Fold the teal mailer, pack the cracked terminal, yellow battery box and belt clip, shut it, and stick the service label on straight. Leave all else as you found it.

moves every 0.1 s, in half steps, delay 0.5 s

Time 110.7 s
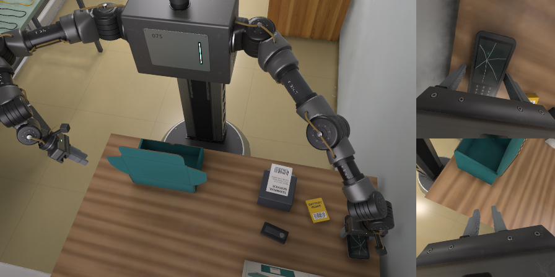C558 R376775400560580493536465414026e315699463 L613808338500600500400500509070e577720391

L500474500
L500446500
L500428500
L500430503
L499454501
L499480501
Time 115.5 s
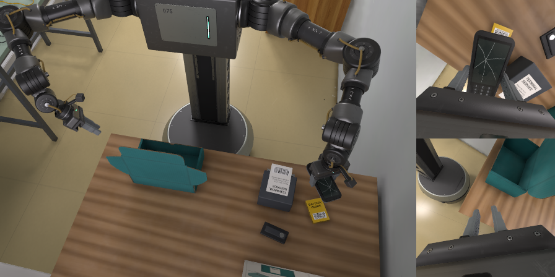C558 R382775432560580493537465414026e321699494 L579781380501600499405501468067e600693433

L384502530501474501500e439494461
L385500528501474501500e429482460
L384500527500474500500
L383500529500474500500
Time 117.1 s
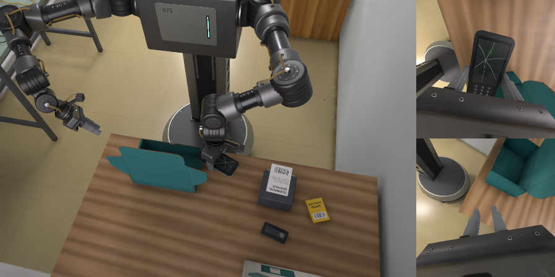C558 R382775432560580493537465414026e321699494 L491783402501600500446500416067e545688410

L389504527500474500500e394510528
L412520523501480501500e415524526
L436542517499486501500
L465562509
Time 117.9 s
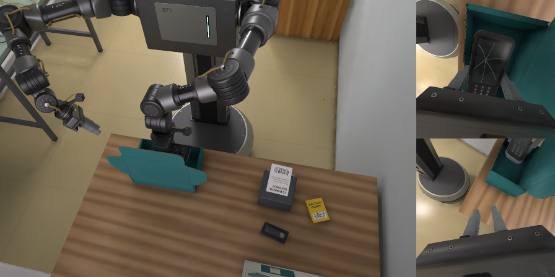C558 R382775432560580493537465414026e321699494 L447785412501600500477501403067e503691415

L501538501500500500510
L501520501500500500505
hold
hold
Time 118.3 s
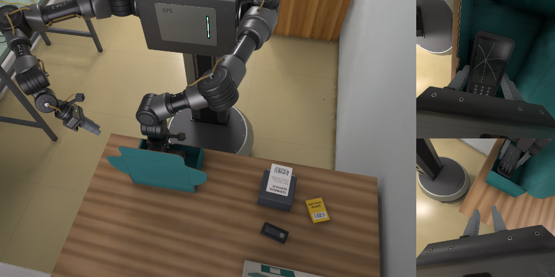C558 R382775432560580493537465414026e321699494 L443799413500600500480500402067e497702417

hold
hold
hold
hold
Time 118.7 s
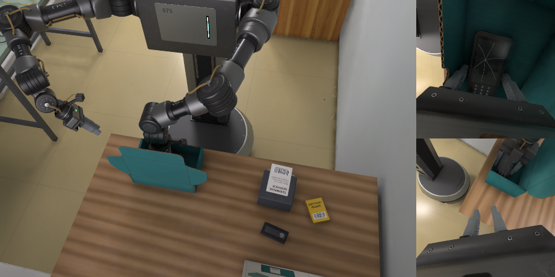C558 R382775432560580493537465414026e321699494 L443807413500600500480500402077e496708418

R516484479507508490514 L500460500
R532468459513514480500 L500422500
R541458446517518475500 L500400500
R542458444518518474500 L506404500500502500500
R541458443518520474500 L525420496500512503500
R540458444517520472500 L551442492499524504537
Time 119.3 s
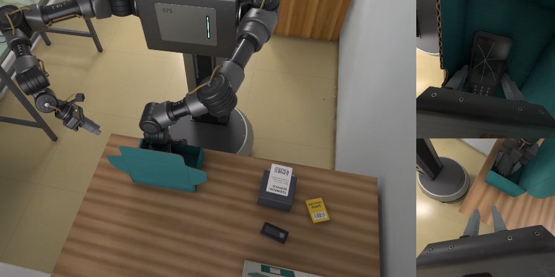C558 R383775431560579493536465414026e321699494 L443807413500600500480500402072e496708418

R540458444516520474500 L572470489497534506500
R542456444516518474500 L581486487496538507500
R541458443518518474500 L584496487496540507500
R540458441517520472500 L584496487496540507500
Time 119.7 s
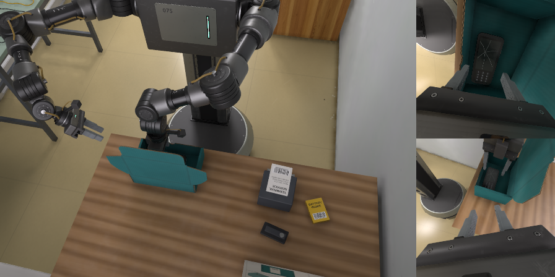C558 R390767421572569494520471407040e324700488 L444789413500600499479499402072e499697416

R538458443517520472500 L583496489496540507500
R537458444516520474500 L583496489496540507500e595482497
R538456443516520474500 L583496489495542506500e596482501
R535460446517518475500 L584494487495542506500
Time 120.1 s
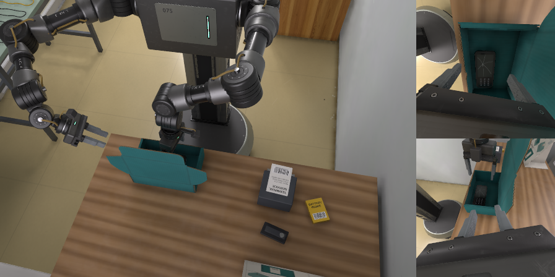C558 R398759410582556491503479402040e327703481 L457783411495600498458496409109e514690412

R524474465510512482500 L584496487495540506500
L584496487495540506500
L581496485493540507500
L580496480492540506500
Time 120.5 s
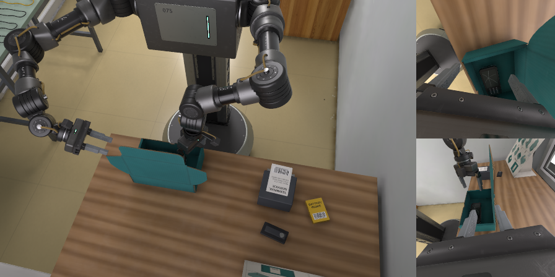C558 R405751399590542485488492401040e331708476 L474782409489599497435491425109e534688409

R500498500500500500500 L579498475490540508500
L579500469489538506500
L578500465489538506500e582502534
L576498464489540506500e573498536
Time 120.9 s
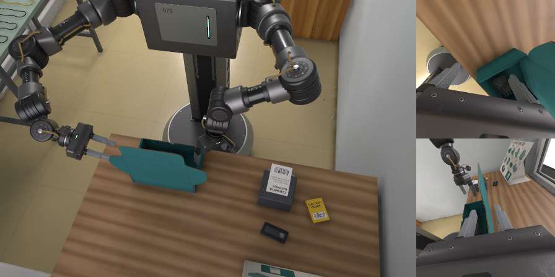C558 R409746393592534481480500402040e334712472 L490781406484599497417485446109e554687411

L575498462489540506500
R499502501 L576500461488540505500
L576500461486538506500
R501500501 L577500462486538506500
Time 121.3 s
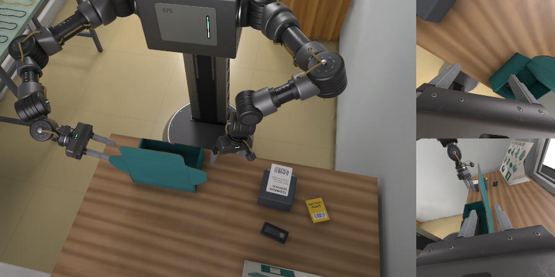C558 R409746393592534481480500402040e334712472 L505781401478597495407478471109e573688416

L575500462485538505500
L576500461483540504500
L573500461483538504500
L576500461485538505500
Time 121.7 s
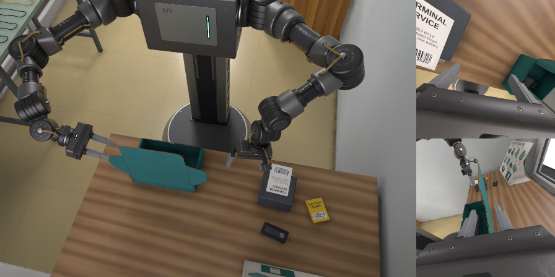C558 R409746393592534481480500402040e334713472 L520781393473596494404473499109e587688423

L576500461485538505500
L576500464485538505500
L575500462483538504500e519514515
L575498462482538505500e516520512
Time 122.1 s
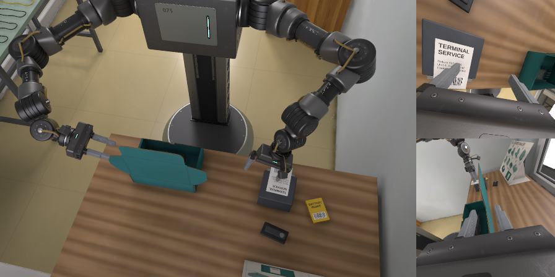C558 R409746393592534481480500402040e334713472 L535781386467594493408470527109e597690430

L576500461482538505500
L576500461480536504500
L575500462480536504500
L573502464480536504500e488514486
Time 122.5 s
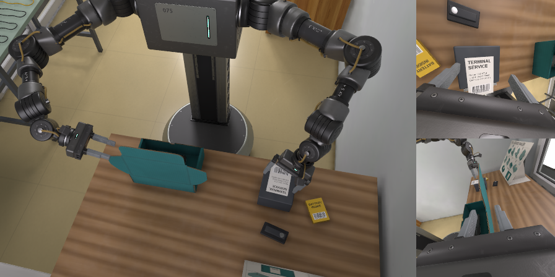C558 R409746393592534481480500402040e334713473 L550781378462592492420471552109e602691435

L570504464480536504500e479520478
L566512465479536502500e476526473
L555522472479536502500
L544534478478536504500
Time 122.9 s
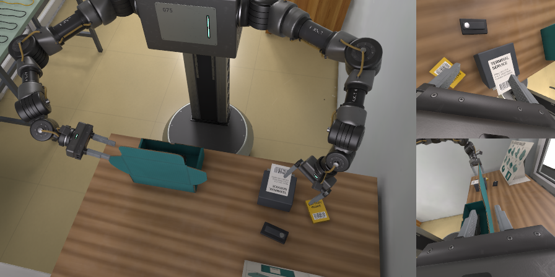C558 R409746393592534481480500402040e334712472 L565781370456590491437477574109e604694436

L526552486478536504500
L512564495479532502500
R500500500 L503550500486520504500
L500522500493508502500
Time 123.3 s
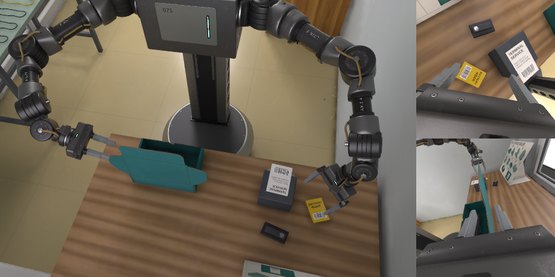C558 R409746393592534481480500402040e334712472 L578782363452587490458486590109e600697432

hold
hold
hold
L501536499
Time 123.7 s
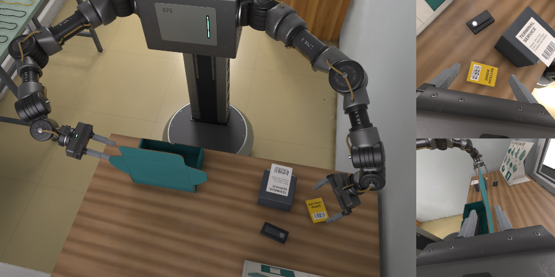C558 R409746393592534481480500402040e334712473 L583792361447584490480499598109e595706428

L501568499
L501576501
L500556500
L500532500
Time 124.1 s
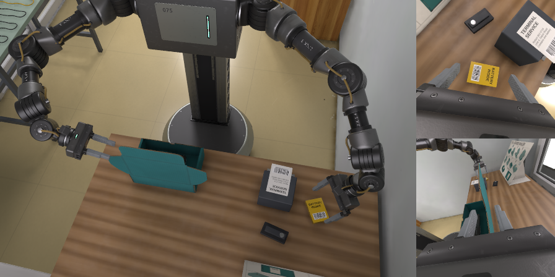C558 R409746393592534481480500402040e334712472 L583794361447584490482500598109e595708428

hold
hold
L500498500500500500470
hold
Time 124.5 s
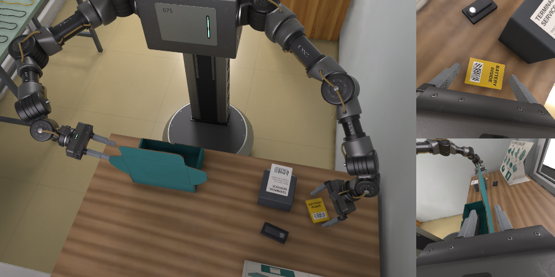C558 R409746393592534481480500402040e334712472 L583805361446584490482500598109e592716427

hold
L500500500
hold
hold
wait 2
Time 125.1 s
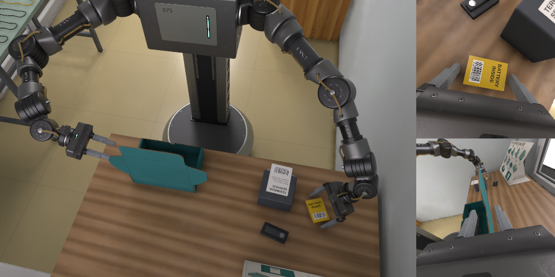C558 R409746393592534481480500402040e334712472 L583807361446584490482500598109e590720426

hold
hold
L500500500500500500492
hold
L500496500
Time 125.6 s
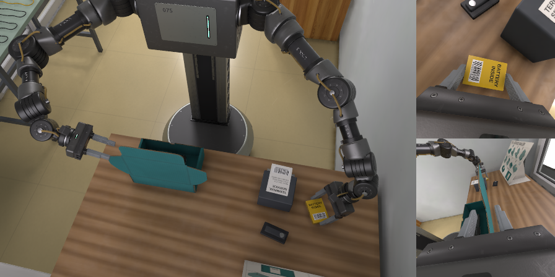C558 R409746393592534481480500402040e334712472 L583807361446584490482500598084e590720426

L500472500
L500446500
L500430503
L500432503
L499454501
L500480500
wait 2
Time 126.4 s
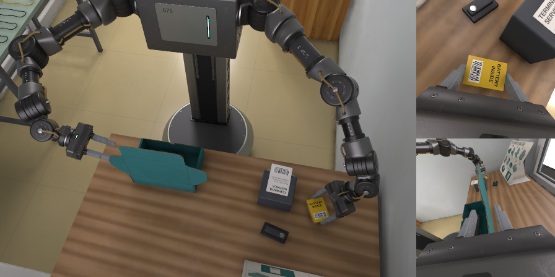C558 R409746393592534481480500402040e334712472 L583803361447584490481500598084e592715427

hold
L490458505500490500500
L479422511500480500500
L449422527500474500500
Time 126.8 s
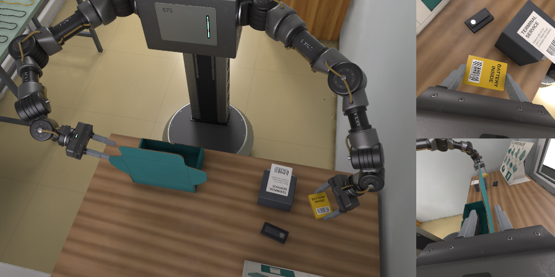C558 R409746393592534481480500402040e334712472 L583794361447584490481500598084e595708428

L422454545500474500500
L402478552500474500500
L398490550499476501500
L394496552500478503500
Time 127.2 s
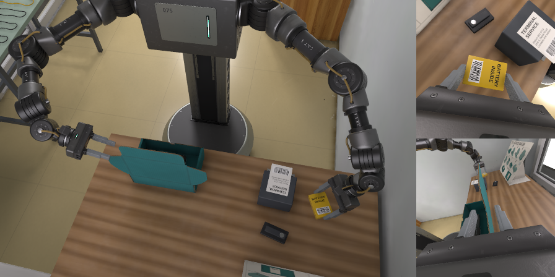C558 R409746393592534481480500402040e334712472 L583792361447584489480500598084e596706429

L395500553500478503500
L397498555501478501500
L398498553500476500500
L398498553500476500500
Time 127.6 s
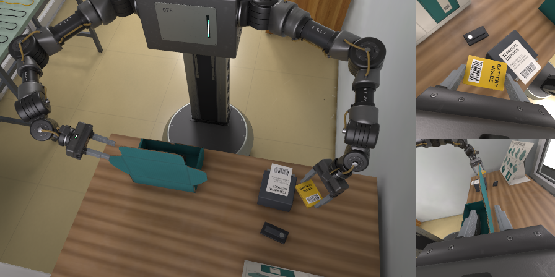C558 R409746393592534481480500402040e334712472 L570781368450584479462500593084e610699442

L396500552500478503500
L396500552500478503500
L398500553501478501500e449496440
L397500555500478500500e430490426
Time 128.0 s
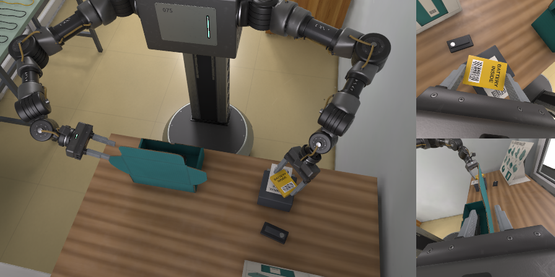C558 R409746393592534481480500402040e334712472 L549781378454584472448500585084e614700447

L396500552500478500500
L398500550500478500500
L395498545500476500500
L393500535500476500500
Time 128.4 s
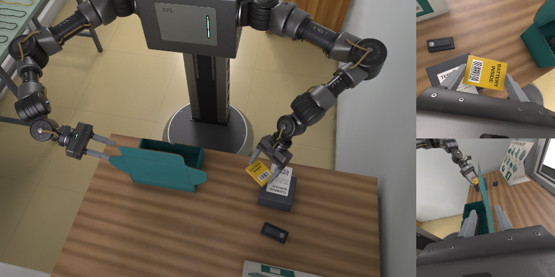C558 R409746393592534481480500402040e334712472 L529781389458584464435500576084e609702442

L389502521500476500500e299458418
L387504503501476499500e299462442
L385504490500476500500e306470465
L386504486500476500500e325486485
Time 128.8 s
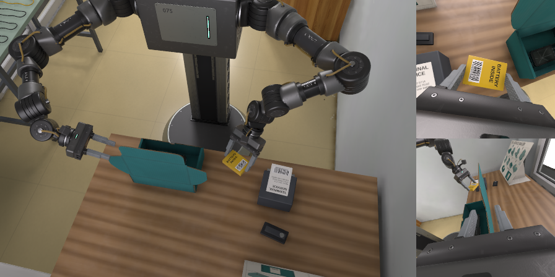C558 R409746393592534481480500402040e334713472 L509781399464584459424500565084e593700426

L390504484500476500500e341492500
L390504484500476500500
L387504484500476500500
L387504484500476500500
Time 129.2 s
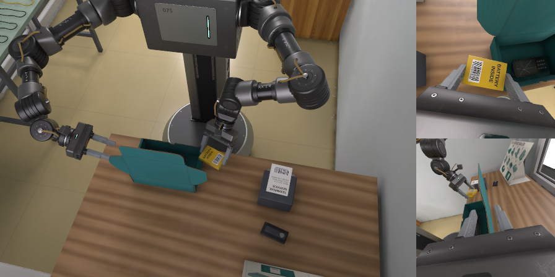C558 R409746393592534481480500402040e334712472 L488781403472584453415500552084e557693411

L389506486500478500500
L409522488499482501500
L433540491499486501500
L464562495
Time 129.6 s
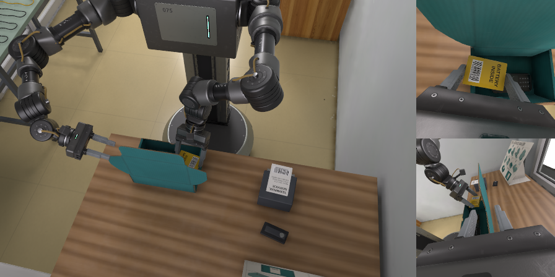C558 R409746393592534481480500402040e334712472 L465783400480584450407500538084e525692410

L487574496
L501578499
L504574501e493550507
L501556501
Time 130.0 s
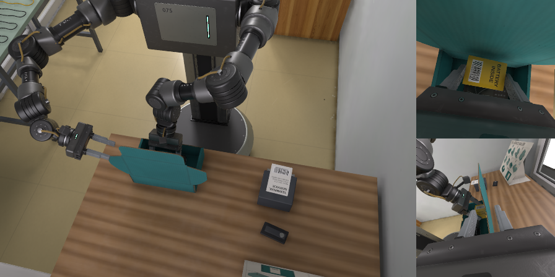C558 R409746393592534481480500402040e334712472 L444785397488584447403501523084e501696415

L501538501500498500510
L503518500500498500508
L501508501
hold
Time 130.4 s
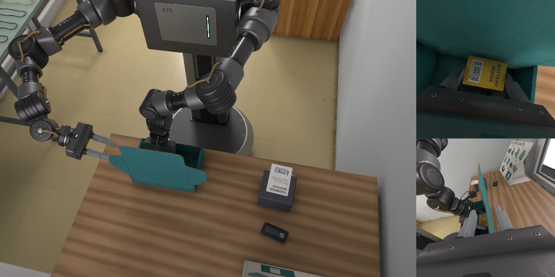C558 R409746393592534481480500402040e334712472 L439798396489584447402500520084e496707418

hold
hold
hold
hold
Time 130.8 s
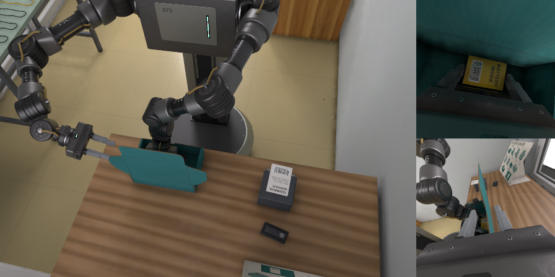C558 R409746393592534481480500402040e334712472 L440807397490584447402500519092e494712419

hold
hold
R503500500
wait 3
L500462500
L500426500
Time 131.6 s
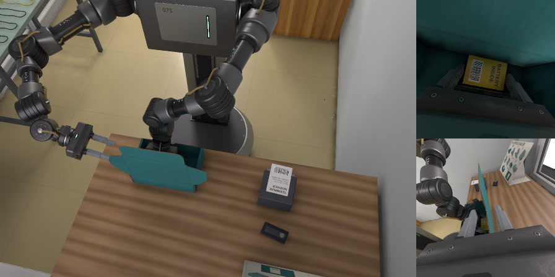C558 R409746393592534481480500402040e334712472 L440807397490584447402500519092e494712419

L500402500
L506406503
L531422504503502500500e529424489
L563444508506504497518e546424485
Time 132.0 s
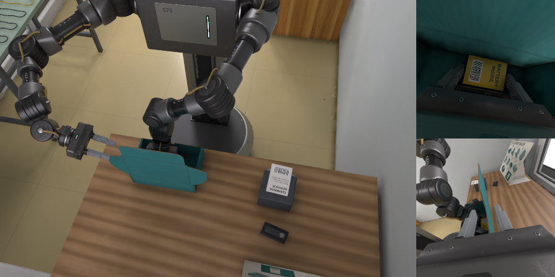C558 R410746393592534481480500402040e334712472 L440806397490584447402500519092e494712419

L594470512508504497500e571440478
L610486516510504495500e588462474
L618496518510504495500e602476474
L618496518510506495500e606482478
